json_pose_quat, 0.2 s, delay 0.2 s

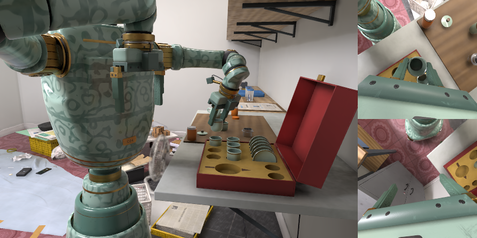R 384 -156 260, 0 0 -100, 0 100 0, 110. L 335 275 129, -39 12 -91, 29 96 0, 45. Base. Camera 823 -562 362, -61 76 -23, 78 63 1
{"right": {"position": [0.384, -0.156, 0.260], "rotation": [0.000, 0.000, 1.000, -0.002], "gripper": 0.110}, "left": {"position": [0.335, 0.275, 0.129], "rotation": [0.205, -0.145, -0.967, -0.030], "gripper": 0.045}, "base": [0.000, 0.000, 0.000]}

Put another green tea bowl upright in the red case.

{"right": {"position": [0.383, -0.156, 0.260], "rotation": [0.000, 0.000, 1.000, -0.001]}, "left": {"position": [0.367, 0.213, 0.097], "rotation": [0.202, -0.142, -0.969, -0.028], "gripper": 0.034}}
